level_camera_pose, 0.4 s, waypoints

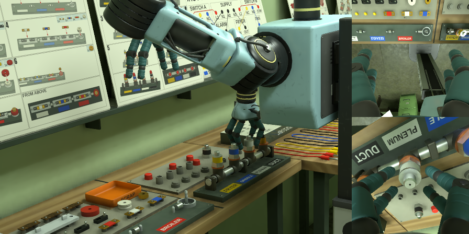R 190 509 1767, -4 100 7, -87 0 -50, 44, tips 18 -30 131, 19 30 131, -19 29 131, -19 -29 131. L -67 208 1404, 0 100 0, 60 0 80, 112, tips 19 66 131, 19 -66 131, -19 -66 131, -19 66 131. Base. Camera 597, -1 23 97, 100 5 0
R547627692496600507413500450044t500500500i500500500m500500500r500500500 L483552601500600500560500580112t500500500i500500500m500500500r500500500 B500500500

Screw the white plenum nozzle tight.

R545628688492600501494500400044t500499500i500500499
